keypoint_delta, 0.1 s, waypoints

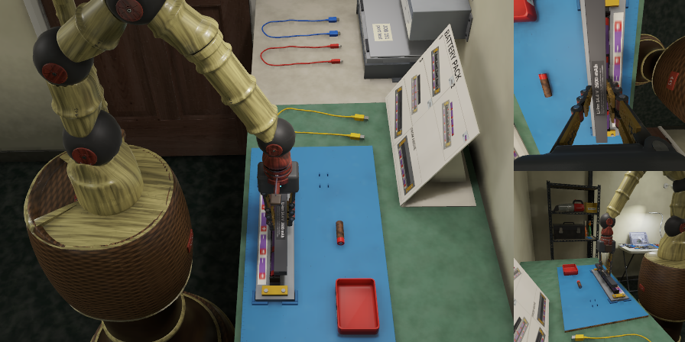R -20 1237 969, 0 100 0, -100 0 4, 29. Camera 1320, -5 74 67, 100 6 0

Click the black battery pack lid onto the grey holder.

R488506502469500501526500500
